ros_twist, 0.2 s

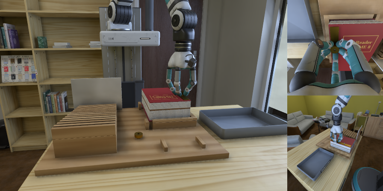R 542 229 132, 0 0 -100, -80 -60 0, 23, tips 0 -21 147, 18 -6 148, 10 15 148, -11 17 148, -21 -7 147. Base. Camera 1215 17 303, -96 10 -26, 10 99 -1

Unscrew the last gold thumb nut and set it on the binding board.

twist: {linear: {x: 0.002, y: 0.002, z: 0.003}, angular: {x: 0.00, y: 0.01, z: 0.31}}
gripper: {position: 0.005}
thumb: {thumb_x: 0.000, thumb_y: 0.068, thumb_z: -0.037}
index: {index_x: -0.072, index_y: 0.024, index_z: -0.054}
middle: {middle_x: -0.042, middle_y: -0.058, middle_z: -0.056}
ring: {ring_x: 0.055, ring_y: -0.071, ring_z: -0.056}
little: {little_x: 0.084, little_y: 0.031, little_z: -0.048}
cmd_vel: {linear: {x: 0.000, y: 0.000}, angular: {z: 0.00}}
